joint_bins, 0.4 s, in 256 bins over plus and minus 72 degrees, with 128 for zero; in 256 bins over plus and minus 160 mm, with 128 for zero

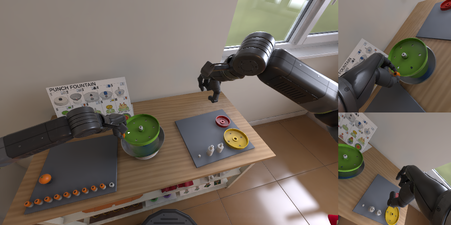R joints 80 45 -62 113 65 -85 43, 475 -137 1132, 0 0 -100, 94 34 0, 25, tips 16 19 106, 16 75 108, 6 44 75, -10 41 66, -21 39 59. L joints 56 60 -68 127 43 -71 55, 417 203 968, 0 0 -100, -98 20 0, 4, tips 15 -33 124, 15 -60 126, 7 -44 64, -10 -42 57, -22 -41 51. Torso joints 364. Base. Head 0 46. Camera 74 1 1458, 69 0 -72, 0 -100 0

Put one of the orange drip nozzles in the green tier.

128 128 128 128 128 128 128 67 128 128 128 128 128 128 128 128 128 128 128 128 128 128 128 137 95 124 104 121 115 134 0 128 128 128 128 128 128 128 127 128 128 127 127 128 127 128 129 128 128 128 128 128
